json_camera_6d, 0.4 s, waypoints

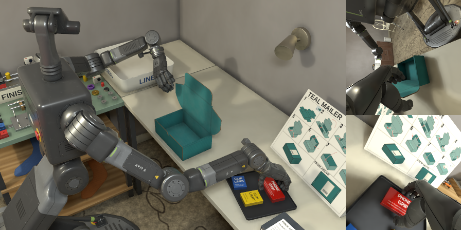R 378 271 1486, 2 80 60, 97 -16 18, 63, tips 15 8 124, 21 85 126, 4 86 125, -13 86 122, -27 88 109. L -13 -139 1778, 62 69 38, 32 -66 68, 58, tips 15 -10 124, 21 -84 125, 4 -84 125, -13 -84 122, -27 -86 110. Base. Camera 1894, -2 -80 -60
{"right": {"position": [0.378, 0.271, 1.486], "rotation": [-0.245, -0.579, 0.777, 0.969, -0.163, 0.184], "gripper": 0.063, "thumb": [0.015, 0.008, 0.124], "index": [0.021, 0.085, 0.126], "middle": [0.004, 0.086, 0.125], "ring": [-0.013, 0.086, 0.122], "little": [-0.027, 0.088, 0.109]}, "left": {"position": [-0.013, -0.139, 1.778], "rotation": [-0.717, 0.300, 0.629, 0.317, -0.663, 0.678], "gripper": 0.058, "thumb": [0.015, -0.010, 0.124], "index": [0.021, -0.084, 0.125], "middle": [0.004, -0.084, 0.125], "ring": [-0.013, -0.084, 0.122], "little": [-0.027, -0.086, 0.110]}, "base": [0.000, 0.000, 0.000]}

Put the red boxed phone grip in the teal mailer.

{"right": {"position": [0.378, 0.276, 1.491], "rotation": [-0.245, -0.578, 0.778, 0.969, -0.164, 0.183], "gripper": 0.061, "thumb": [0.015, 0.010, 0.124], "index": [0.021, 0.083, 0.126], "middle": [0.004, 0.083, 0.125], "ring": [-0.013, 0.084, 0.122], "little": [-0.027, 0.085, 0.109]}, "left": {"position": [-0.013, -0.139, 1.778], "rotation": [-0.718, 0.301, 0.627, 0.315, -0.664, 0.678], "gripper": 0.059, "thumb": [0.015, -0.010, 0.124], "index": [0.021, -0.083, 0.125], "middle": [0.004, -0.084, 0.125], "ring": [-0.013, -0.084, 0.122], "little": [-0.027, -0.086, 0.110]}, "base": [0.000, 0.000, 0.000]}
